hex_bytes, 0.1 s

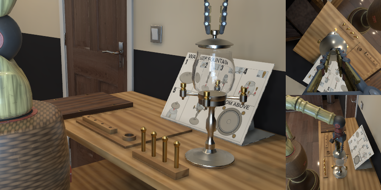R 202 49 1057, 0 100 1, -99 0 15, 22. Camera 446, 0 23 97, 100 0 0

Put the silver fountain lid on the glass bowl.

7DF7FE807800800800E4F
